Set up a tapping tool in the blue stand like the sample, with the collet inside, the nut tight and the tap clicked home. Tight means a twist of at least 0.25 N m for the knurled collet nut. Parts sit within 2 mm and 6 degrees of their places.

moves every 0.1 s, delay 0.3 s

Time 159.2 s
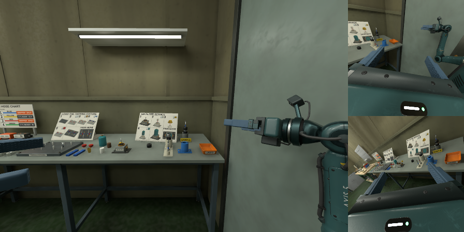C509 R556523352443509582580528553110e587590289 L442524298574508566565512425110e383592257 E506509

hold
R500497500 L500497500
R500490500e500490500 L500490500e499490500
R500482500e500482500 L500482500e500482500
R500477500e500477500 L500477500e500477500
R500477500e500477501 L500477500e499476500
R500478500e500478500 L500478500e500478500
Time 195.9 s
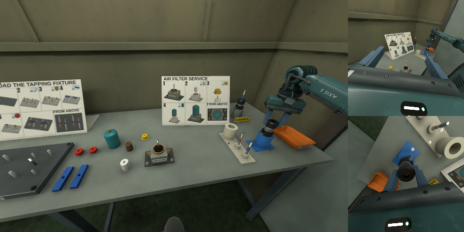C533 R612580357500600499409500543042e620540284 L435515293567508574573512433110e381583246 E500533

R500500500
hold
hold
hold
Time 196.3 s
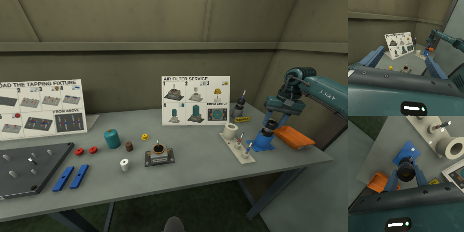C533 R612581357500600499409500543042e621541284 L435515293567508574573512433110e381584246 E500533

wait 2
R501499500500519500500
R501500500500539500500
R500500500500549500500
R500500500500551499500
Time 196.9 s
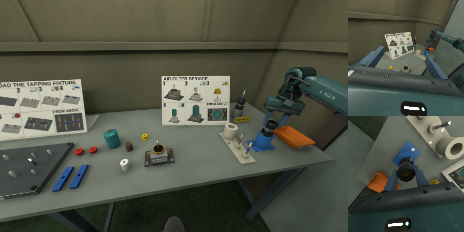C533 R612581356500600499411500545042e620541284 L435515293567508574573512433110e381583246 E500533

R500500500500552499500
R501499500500553500500
R501499500500553500500
R500499500500552500500
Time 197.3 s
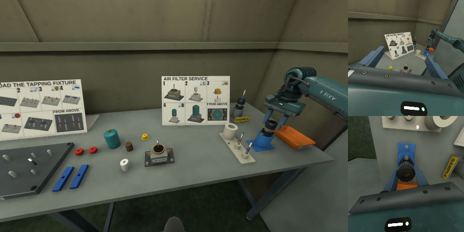C533 R611581356500600499463501593042e621541283 L435515293567508574573512433110e381583246 E500533

R500500500500552499500
R500499500500553500500
R500499500499553500500
R500499500499552500500
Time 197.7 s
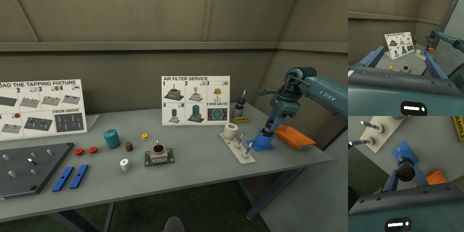C533 R612581356500600499539500592042e620542283 L435515293567508574573512433110e381583246 E500533

R500500500500552500500
R500500499500553500500
R500499500499553500500
R500499500499552500500
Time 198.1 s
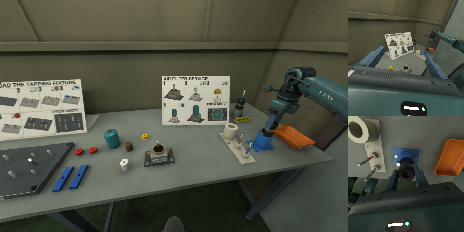C533 R612581356500600499593500537042e620542284 L435515293567508574573512433110e381583246 E500533

R500500499499552500500
R499500499499552500500
R499499500499552500500e500498500
R500499500499552500500
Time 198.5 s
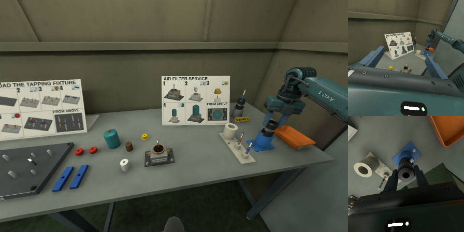C533 R612581356500600499592500461042e620543284 L435515293567508574573512433110e381583246 E500533

R500499500499552500500
R499499500499553499500
R499500500499552499500
R499500500500552500500
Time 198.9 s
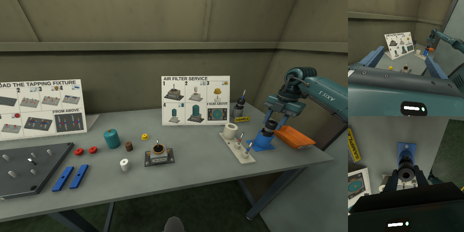C533 R612581356499600499538499407042e620543284 L435515293567508574573512433110e381583246 E500533

R500500500500553500500
R500500500499552500500
R500500500499550500500
R500500500499545500500
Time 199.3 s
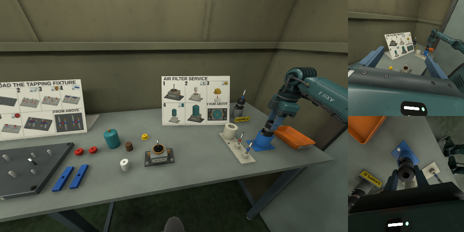C533 R612581356500600499462499408042e620544284 L435515293567508574573512433110e381583246 E500533

R500500500500528500500
R500500500500510500500
hold
hold
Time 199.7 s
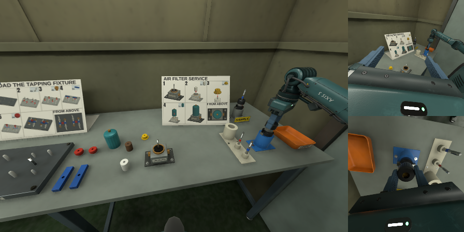C533 R612581356500600499412499453042e620545284 L435515293567508574573512433110e381583246 E500533

R500500500500500500514
R500500500500500500511
hold
hold
R500500500500489500500
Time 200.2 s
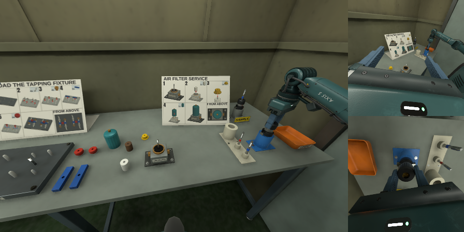C533 R612581356500600499410500456043e620545284 L435515293567508574573512433110e381583246 E500533

R500500500500469500500
R500500500500454500500
R500500500500447500500
R500500500500445501500
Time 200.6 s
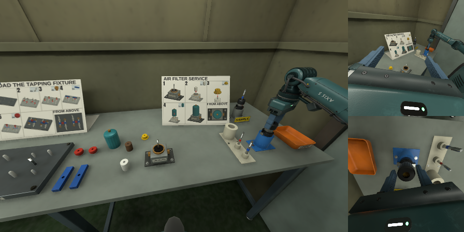C533 R612581356500600499413500451053e620545284 L435515293567508574573512433110e381583246 E500533

R500500500500444501500
R500500500501444500500
R499500500501444500500
R500500500500444500500
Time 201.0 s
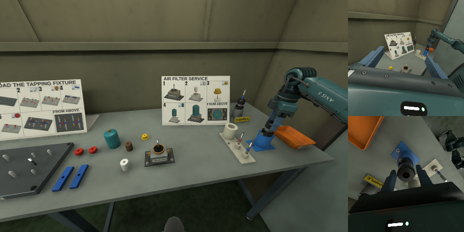C533 R612581356500600499469499405053e620544284 L435515293567508574573512433110e381583246 E500533

R500500501500444500500
R500500500501444501500
R500500500501445501500
R500500500500445500500e501495500
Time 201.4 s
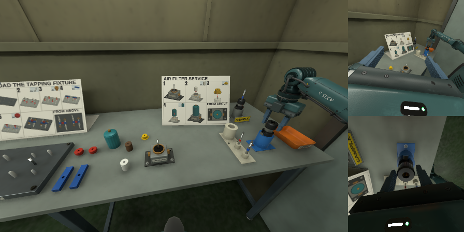C533 R612581356500600499550499414053e620544284 L435515293567508574573512433110e381583246 E500533

R500500500500444500500
R500499500501444500500
R500500500501444501500
R500500500500444500500
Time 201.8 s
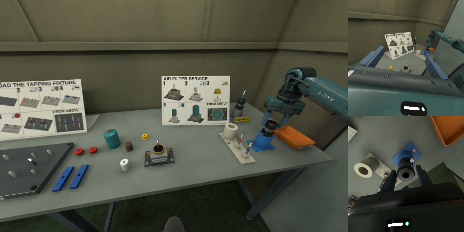C533 R612582356500600499598500478053e620543284 L435515293567508574573512433110e381583246 E500533

R500500500500445500500
R500500500500444500500
R501500500500444501500
R500500500500445501500
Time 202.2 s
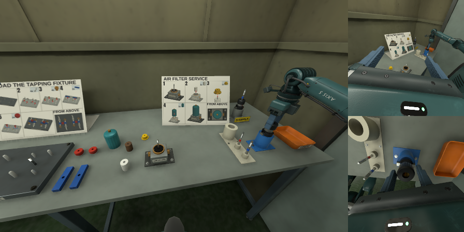C533 R612582356500600499581500558053e620542284 L435515293567508574573512433110e381584246 E500533

R500500500501445500500
R500500500501444500500
R500500500500444500500
R500500500500445500500
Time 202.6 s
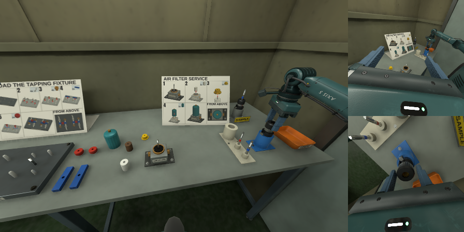C533 R612581356500600499512501599053e620542284 L435515293567508574573512433110e381584246 E500533

R500500500500445501500
R500500500500446501500
R500500500501448500500
R500500500501460500500
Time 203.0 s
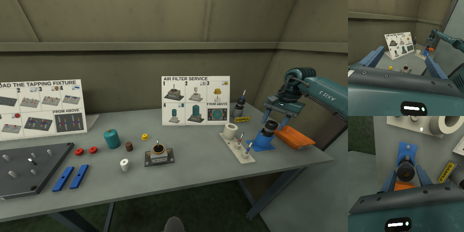C533 R612581356500600499434501576053e621542283 L435515293567508574573512433110e381584246 E500533

R500500500500481500500
hold
hold
R500500500500500500500
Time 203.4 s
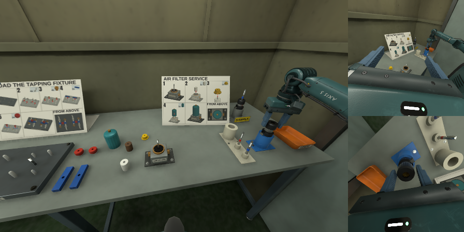C533 R612581356500600500401500513053e621542283 L435515293567508574573512433110e381584246 E500533

hold
hold
R500500500500500500460
R500500500500500500460
R500500500500500500460
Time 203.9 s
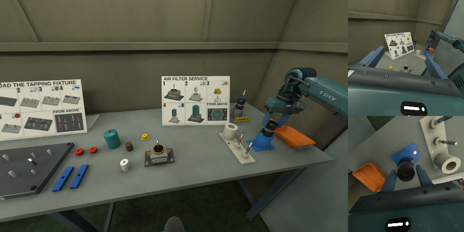C533 R612582356500600499400500508053e621542283 L435515293567508574573512433110e381584246 E500533

R500500500500500500490
R500500500500511500490
R500500500500531500490
R500500500500547500500
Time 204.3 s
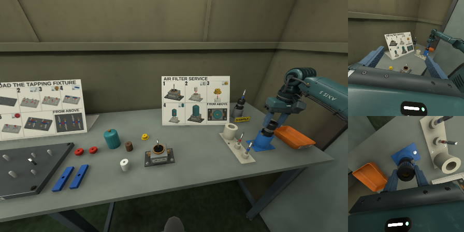C533 R612582356500600499400500508042e621542283 L435515293567508574573512433110e381584246 E500533

R500500500499553500500e499497499
R500500500499555500500
R500500500499556500500
R500500500500556500500
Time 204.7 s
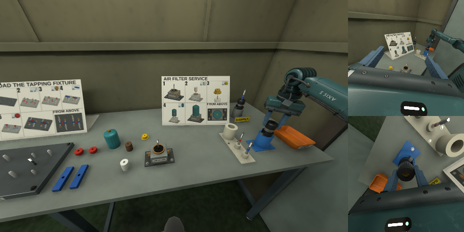C533 R612582356500600500417500555042e621542283 L435515293567508574573512433110e381584246 E500533

R500500500499556500500
R500500500499556500500
R500500500499556500500
R500500500500556500500
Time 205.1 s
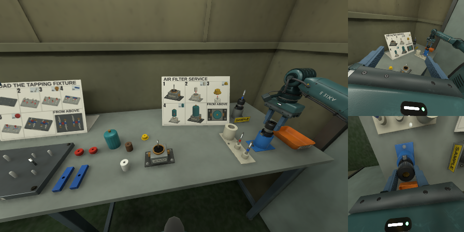C533 R612582356500600500485500599042e621542283 L435515293567508574573512433110e381584246 E500533

R500500500500556500500
R500500500499556500500
R500500500499556500500
R500500500499556500500
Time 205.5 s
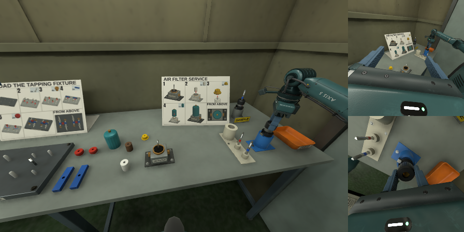C533 R612582356500600500563500578042e621542283 L435515293567508574573512433110e381584246 E500533

R500500500500556500500
R500500500500556500500
R500500500499555500500
R500500501499556500500
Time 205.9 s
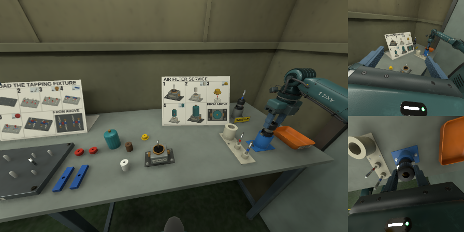C533 R612582356500600499600500505042e620543284 L435515293567508574573512433110e381584246 E500533

R500500501500556500500
R500500500500556500500
R500500501500556500500
R500500501499556499500e500498499
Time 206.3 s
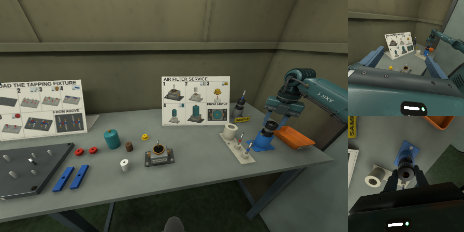C533 R612582356500600499571499430042e620544284 L435515293567508574573512433110e381584246 E500533

R500500501500555499500
R500500500500556500500
R500500500500556500500
R500500500500555500500
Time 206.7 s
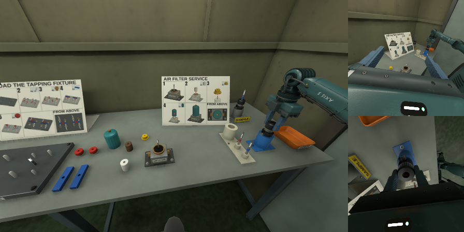C533 R612582356500600499496499400042e620544284 L435515293567508574573512433110e381583246 E500533

R500500500500552500500
R500500500500540500500
R500500500500519500500
R500500500500505500500
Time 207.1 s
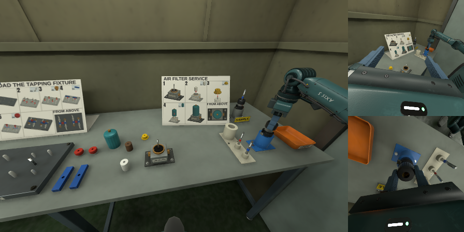C533 R612582356500600499424499435042e620544284 L435515293567508574573512433110e381583246 E500533

hold
hold
R500500500500500500515
R500500500500500500510
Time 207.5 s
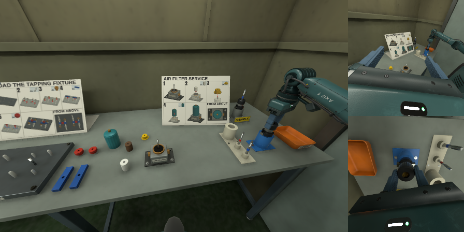C533 R612582356500600499410500457042e620544284 L435515293567508574573512433110e381583246 E500533

hold
hold
R500500500500489500500
R500500500500469500500
R500500500501453501500
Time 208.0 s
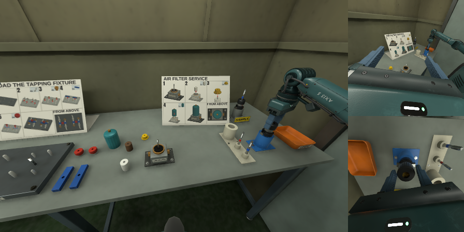C533 R612582356500600499410500457052e620544284 L435515293567508574573512433110e381583246 E500533

R500500500501447501500
R500500500500445500500
R500500500500444500500
R500500500501444500500
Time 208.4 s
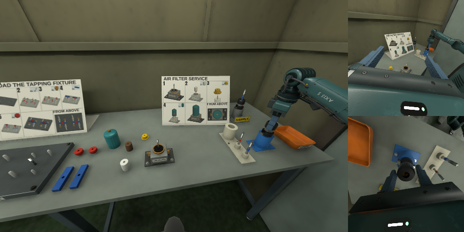C533 R612582356500600499434499425052e620544284 L435515293567508574573512433110e381583246 E500533

R500499500501444500500
R500499500500444500500
R500500500500445500500
R500501500500445500500
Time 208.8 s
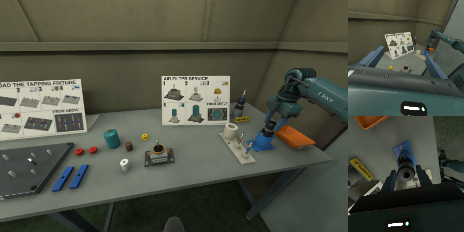C533 R612582356500600499510499401052e620544284 L435515293567508574573512433110e381583246 E500533

R500500500501444500500
R500500500501444501500
R501500500500444500500
R501500500500444500500
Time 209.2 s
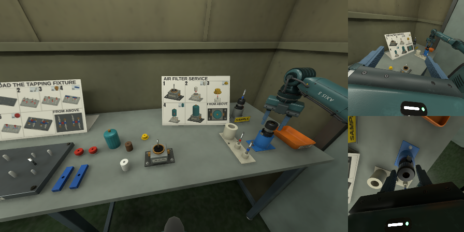C533 R612582356500600499581499441052e620543284 L435515293567508574573512433110e381583246 E500533

R500500500500444500500
R500500500501444500500
R500500500501444501500e502496499
R500500500500444501500
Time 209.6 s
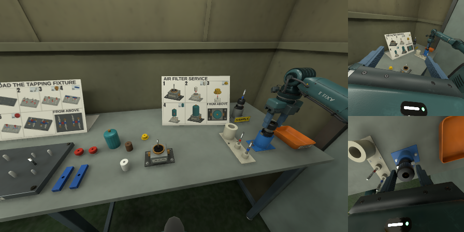C533 R612582356500600499598500520052e620543284 L435515293567508574573512433110e381583246 E500533

R500500500500444500500
R500500500500444500500
R500500500501444500500
R500500500501445500500
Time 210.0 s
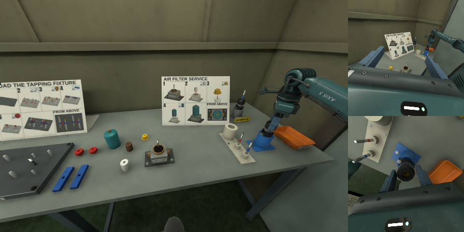C533 R612582356500600499551501586052e621542284 L435515293567508574573512433110e381584246 E500533

R500500500500445500500
R500500500500444500500
R500500500500444500500
R500500500500445500500
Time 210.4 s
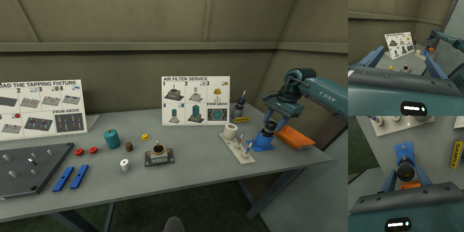C533 R612582356500600500471500596052e621542283 L435515293567508574573512433110e381584246 E500533

R500500500500448500500
R500500500500461500500
R500500500500481500500
hold
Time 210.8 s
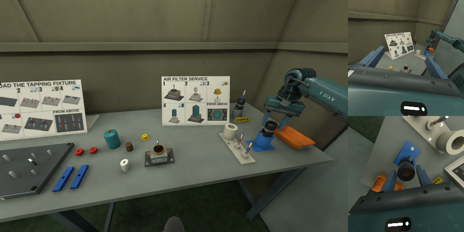C533 R612582356500600499410500543052e621542283 L435515293567508574573512433110e381584246 E500533

hold
R500500500500500500460
R500500500500500500460
R500500500500500500460
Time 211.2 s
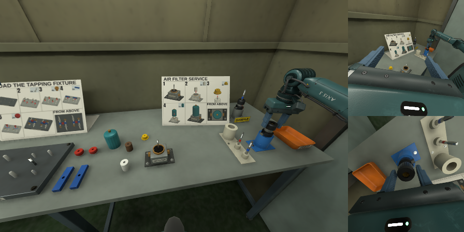C533 R612582356500600499400500508052e621542283 L435515293567508574573512433110e381584246 E500533

R500500500500500500490
R500500500500504500490
R500500500500521500490
R500500500500540500500
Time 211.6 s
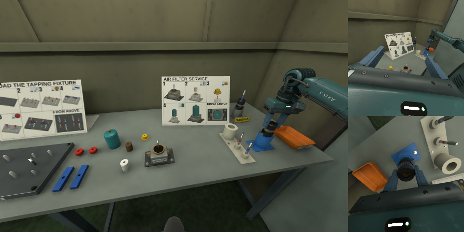C533 R612582356500600499400500508042e621542283 L435515293567508574573512433110e381584246 E500533

R500500500500551500500
R500500500500555500500
R500500500500555500500
R500500500500556500500e500497500 Le499500500
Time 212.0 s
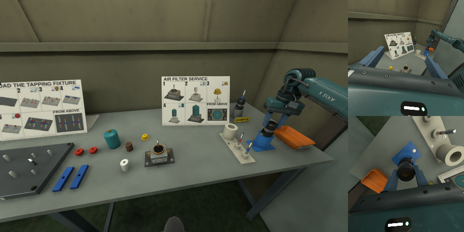C533 R612582356500600499407500537042e621542283 L435515293567508574573512433110e381584246 E500533

R500500500499556500500
R500500500499556500500
R500500500499556500500
R500500500500556500500
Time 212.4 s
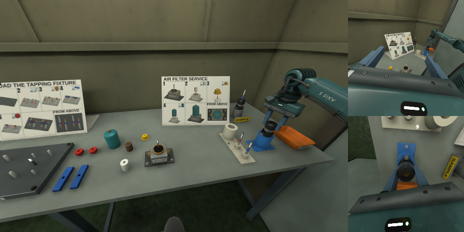C533 R612582356500600500464500593042e621542283 L435515293567508574573512433110e381584246 E500533

R500500500500556500500
R500500500500556500500
R500500500499556500500
R500500500499556500500
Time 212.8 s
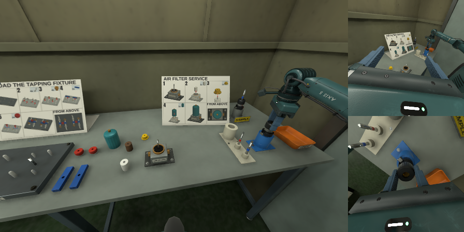C533 R612582356500600499545500589042e621542283 L435515293567508574573512433110e381583246 E500533

R500500500499556500500
R500500500500556500500
R500500500500556500500
R500500500499556500500
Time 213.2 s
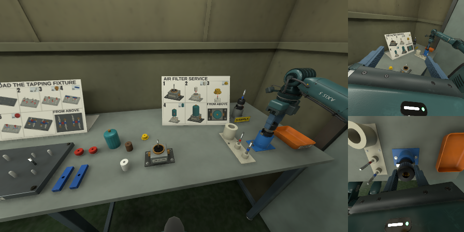C533 R612582356500600499596500526042e620543284 L435515293567508574573512433110e381583246 E500533

R500500501499556500500
R500500500500556500500
R500500500500556500500
R500500500500556500500
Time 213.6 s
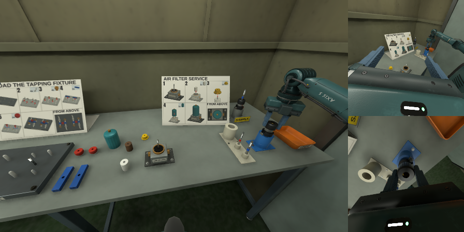C533 R612582356500600499584500446042e620543284 L435515293567508574573512433110e381583246 E500533

R500500501499555500500
R500500501499556500500
R500500500500556500500
R500500500500555499500e501499499
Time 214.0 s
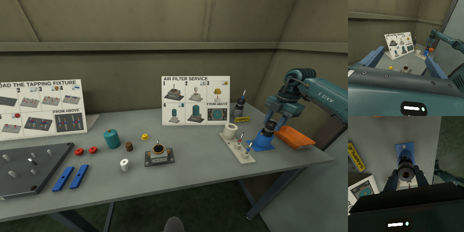C533 R612582356500600499517499401042e620544284 L435515293567508574573512433110e381583246 E500533

R500500500500553500500
R500500500500548500500
R500500500500530500500
R500500500500511500500
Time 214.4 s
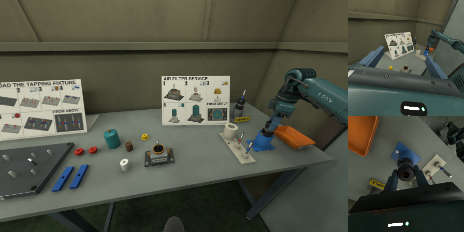C533 R612582356500600499439499421042e620544284 L435515293567508574573512433110e381583246 E500533

hold
hold
R500500500500500500514
R500500500500500500510
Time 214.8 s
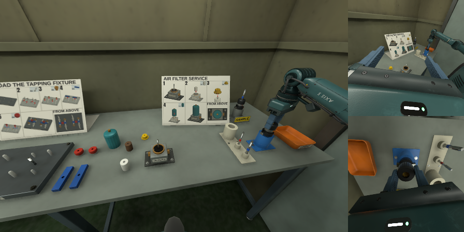C533 R612582356500600499410500457042e620544284 L435515293567508574573512433110e381583246 E500533

hold
hold
R500500500500489501500
R500500500500469501500
